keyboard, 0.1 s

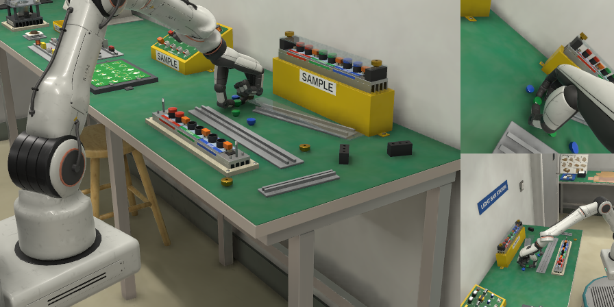R 4 688 1928, 3 100 3, 80 -4 60, 7, tips 24 44 155, 25 85 157, 9 61 105, -14 57 94, -31 55 84. Base. Camera 688, -1 39 92, 100 3 0

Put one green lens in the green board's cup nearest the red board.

> x7 thumb 1 3 -1 index 1 -1 -1 middle 0 -1 -2 ring 0 -1 -1 little 0 1 -2
